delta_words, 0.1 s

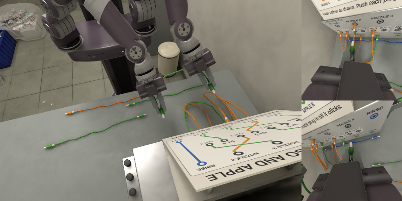R 18 527 263, 34 79 -51, -94 25 -24, 14. L 202 491 343, 52 72 -46, -85 48 -21, 14. Base. Camera 1625, -3 87 49, 100 4 0

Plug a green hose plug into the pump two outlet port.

R right 1 close 14 L right 1 close 14 B499551501
